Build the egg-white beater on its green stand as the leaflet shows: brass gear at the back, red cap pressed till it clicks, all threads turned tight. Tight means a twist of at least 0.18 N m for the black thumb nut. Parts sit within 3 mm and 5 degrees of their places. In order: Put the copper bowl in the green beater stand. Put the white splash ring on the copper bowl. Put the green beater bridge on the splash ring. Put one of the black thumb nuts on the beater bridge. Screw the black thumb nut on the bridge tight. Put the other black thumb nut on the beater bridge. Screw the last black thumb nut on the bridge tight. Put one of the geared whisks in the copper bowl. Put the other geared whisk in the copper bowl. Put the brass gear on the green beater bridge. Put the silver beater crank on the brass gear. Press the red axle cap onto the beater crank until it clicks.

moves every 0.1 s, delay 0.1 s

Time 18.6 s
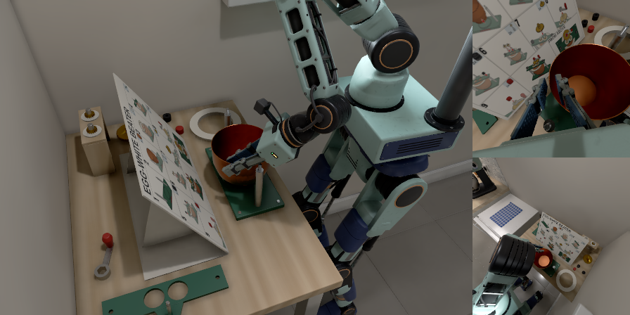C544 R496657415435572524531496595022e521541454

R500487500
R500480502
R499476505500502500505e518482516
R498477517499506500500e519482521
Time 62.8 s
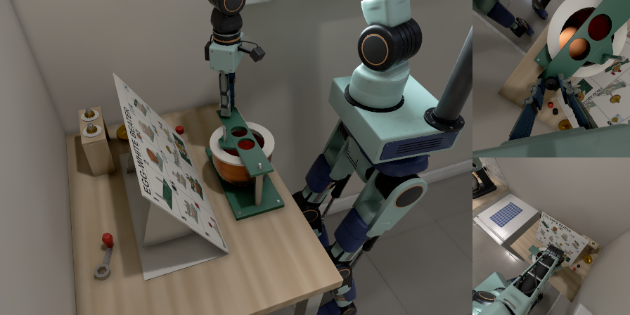C544 R491644459499600500495500400031e556523492

R499500500500447499500
R499500500500448500500e495516526
R500500500500448500500
R501500500500448500500
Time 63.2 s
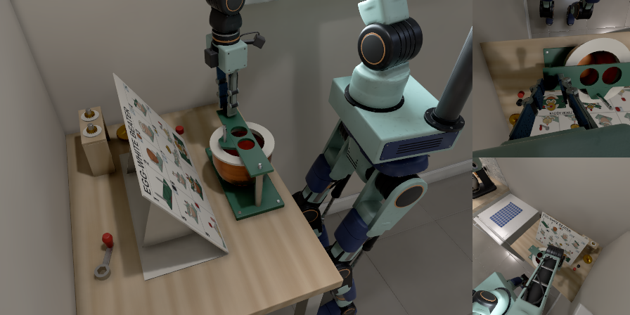C544 R491644459500600500567500426031e554530504

R500500500500448500500e493520526
R500501500500448500500
R500501500500447500500
R500500500500448500500e492524522
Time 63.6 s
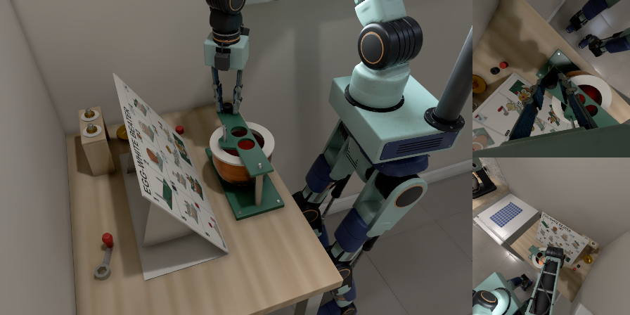C544 R491644459499600499600501496031e551539514

R500500500500460500500
R499500500500481500500
hold
hold
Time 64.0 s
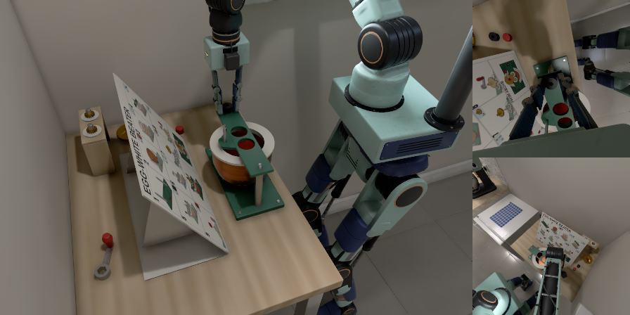C544 R491644459499600499595501532031e549544519

R501500500500500500468
hold
R500500500
hold
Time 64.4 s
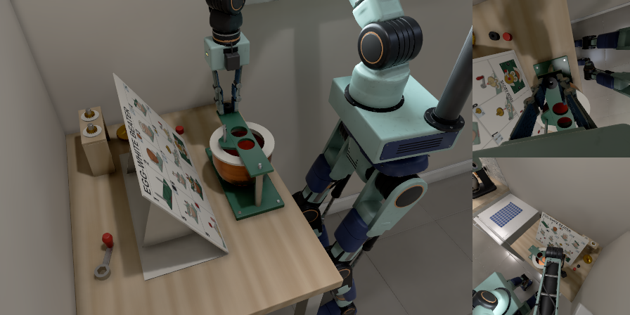C544 R491644459499600499595501532026e549544519

R500500500500512500500
R500500500500533500500e504486488
R500500500500547500500
R501500500500552500500
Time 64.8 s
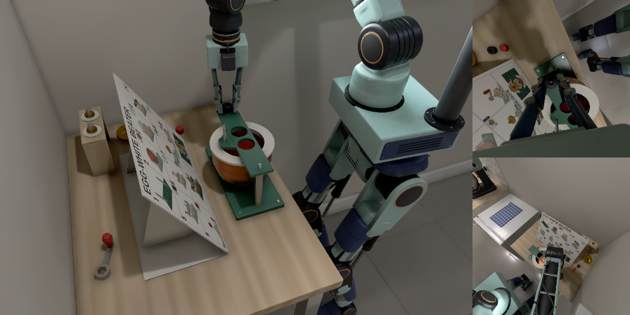C544 R491644459499600499600501491025e551538514

R501500500500553500500e507479476
R501500500500552499500
R502500500500553500500
R502500500501552500500e506482473
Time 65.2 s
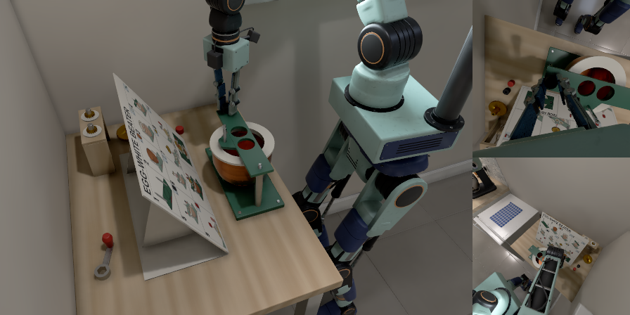C544 R491644459499600499563500423025e554529503

R502500500500552499500
R502500500500552499500
R502500499500552499500e504487475
R502500499500551499500
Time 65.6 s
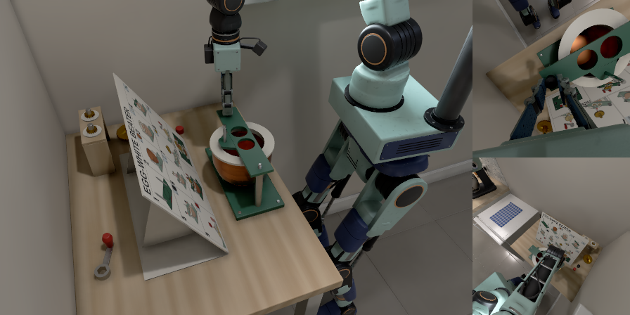C544 R491644459499600499490499401025e556523492

R502500499500551499500e503491479
R502500499500553500500
R502500498500553500500e503494482
R502500498500552499500
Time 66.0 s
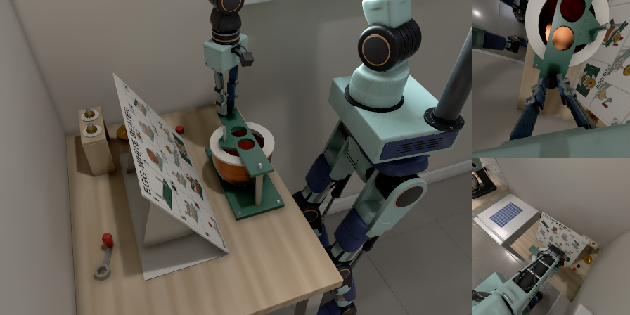C544 R491644460499600500423499436025e557520483

R502500498500552500500
R502500498500552500500
R501499498500553500500e501497488
R501499498500552500500
